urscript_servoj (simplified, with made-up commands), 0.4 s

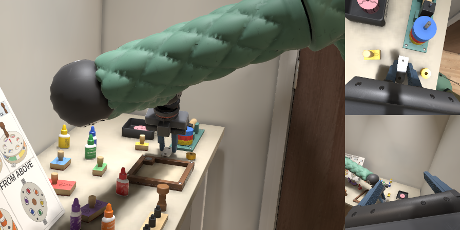R joints 11 23 -2 136 63 -57 142, 657 -155 407, 65 76 -7, 72 -59 37, 110. L joints 56 44 -84 107 -122 57 9, 718 100 26, 23 -34 -91, -83 -55 0, 25. Torso joints 843. Base. Camera -376 1158 580, 69 -67 -29, -68 -73 7
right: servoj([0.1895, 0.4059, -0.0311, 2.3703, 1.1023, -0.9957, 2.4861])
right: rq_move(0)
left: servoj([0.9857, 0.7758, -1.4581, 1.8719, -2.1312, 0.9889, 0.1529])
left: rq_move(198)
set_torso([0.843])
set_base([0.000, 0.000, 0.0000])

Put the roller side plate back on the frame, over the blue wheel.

right: servoj([0.1890, 0.4060, -0.0310, 2.3698, 1.1028, -0.9952, 2.4853])
left: servoj([1.0555, 0.7494, -1.4195, 1.9139, -2.0761, 1.0849, 0.1873])
left: rq_move(255)
set_base([0.000, 0.000, 0.0001])
